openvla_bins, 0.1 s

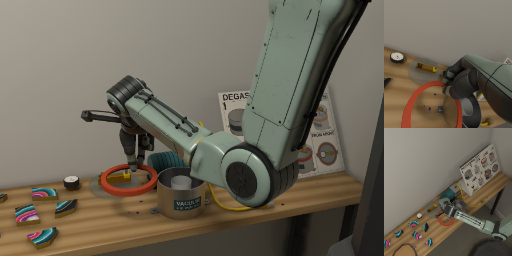R -153 93 1006, -4 92 40, 9 -40 91, 5, tips 19 44 149, 31 68 150, 8 68 150, -14 51 67. Camera 578, 3 -93 -36

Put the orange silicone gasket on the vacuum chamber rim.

142 121 132 129 118 125 0 128 128 128 128 128 128 128 128 128 128 128 128
